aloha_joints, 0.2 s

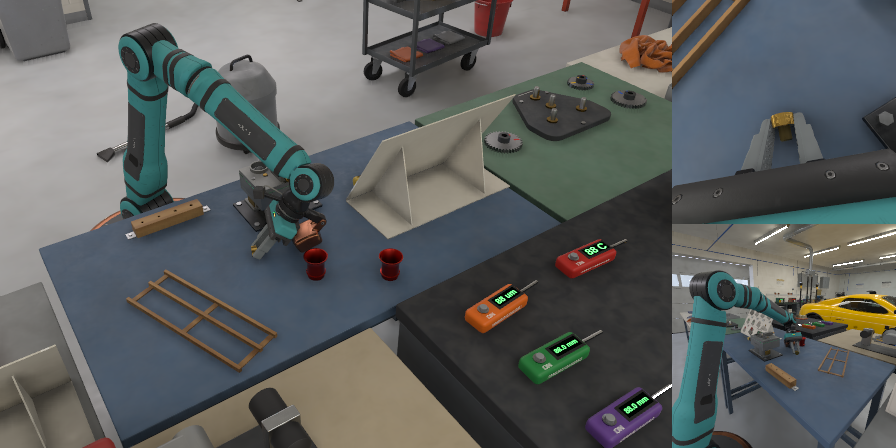R joints -43 12 102 -28 93 -44, 571 332 17, 3 -62 -79, -100 -5 0, 24. Base. Camera 1762 331 1030, -77 12 -62, 16 99 0
[-0.751, 0.203, 1.777, -0.493, 1.619, -0.775, 0.22, 0.000, 0.000, 0.000]

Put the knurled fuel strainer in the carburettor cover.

[-0.750, 0.207, 1.776, -0.488, 1.621, -0.780, 0.31, 0.000, 0.000, 0.000]
